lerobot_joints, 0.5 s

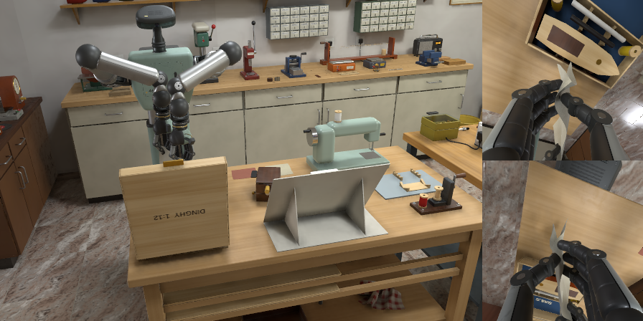R joints 117 12 -113 118 -67 14 81, 414 -31 971, 3 -5 -100, -40 92 -6, 1, tips 0 -12 145, 23 1 146, 0 7 148, -23 0 147. L joints 112 13 -117 92 -63 20 -77, 554 30 968, 2 -6 -100, 40 -91 7, 0, tips 0 6 143, 23 -8 145, 0 -12 147, -23 -8 145. Torso joints 735. Base. Camera 2137 -16 1675, -89 17 -41, 20 98 -4
{"right_j1.pos": 116.6, "right_j2.pos": 11.6, "right_j3.pos": -112.5, "right_j4.pos": 118.4, "right_j5.pos": -66.6, "right_j6.pos": 14.0, "right_j7.pos": 80.9, "right_grip.pos": 1, "right_thumb_x.pos": 0.0, "right_thumb_y.pos": -11.6, "right_thumb_z.pos": 145.0, "right_index_x.pos": 23.0, "right_index_y.pos": 1.3, "right_index_z.pos": 145.8, "right_middle_x.pos": 0.0, "right_middle_y.pos": 7.1, "right_middle_z.pos": 147.7, "right_ring_x.pos": -23.0, "right_ring_y.pos": -0.1, "right_ring_z.pos": 146.6, "left_j1.pos": 111.9, "left_j2.pos": 12.5, "left_j3.pos": -117.2, "left_j4.pos": 91.6, "left_j5.pos": -63.0, "left_j6.pos": 19.8, "left_j7.pos": -76.6, "left_grip.pos": 0, "left_thumb_x.pos": 0.0, "left_thumb_y.pos": 6.0, "left_thumb_z.pos": 143.0, "left_index_x.pos": 23.0, "left_index_y.pos": -7.8, "left_index_z.pos": 145.2, "left_middle_x.pos": 0.0, "left_middle_y.pos": -11.8, "left_middle_z.pos": 147.2, "left_ring_x.pos": -23.0, "left_ring_y.pos": -7.6, "left_ring_z.pos": 145.4, "t1.pos": 735.3, "forward.pos": 0.0, "left.pos": 0.0, "turn_left.pos": 0.0}

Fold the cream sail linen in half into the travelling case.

{"right_j1.pos": 122.4, "right_j2.pos": 9.8, "right_j3.pos": -116.5, "right_j4.pos": 113.7, "right_j5.pos": -68.5, "right_j6.pos": 14.7, "right_j7.pos": 57.0, "right_grip.pos": 0, "right_thumb_x.pos": 0.0, "right_thumb_y.pos": -5.2, "right_thumb_z.pos": 142.2, "right_index_x.pos": 23.0, "right_index_y.pos": 1.1, "right_index_z.pos": 145.8, "right_middle_x.pos": 0.0, "right_middle_y.pos": 0.4, "right_middle_z.pos": 144.9, "right_ring_x.pos": -23.0, "right_ring_y.pos": -3.2, "right_ring_z.pos": 145.1, "left_j1.pos": 113.0, "left_j2.pos": 20.7, "left_j3.pos": -114.3, "left_j4.pos": 95.6, "left_j5.pos": -61.2, "left_j6.pos": 14.5, "left_j7.pos": -60.8, "left_grip.pos": 0, "left_thumb_x.pos": 0.0, "left_thumb_y.pos": 3.8, "left_thumb_z.pos": 142.0, "left_index_x.pos": 23.0, "left_index_y.pos": -7.3, "left_index_z.pos": 144.6, "left_middle_x.pos": 0.0, "left_middle_y.pos": -7.4, "left_middle_z.pos": 145.7, "left_ring_x.pos": -23.0, "left_ring_y.pos": -6.6, "left_ring_z.pos": 144.8, "t1.pos": 734.9, "forward.pos": 0.1, "left.pos": 0.2, "turn_left.pos": 0.0}
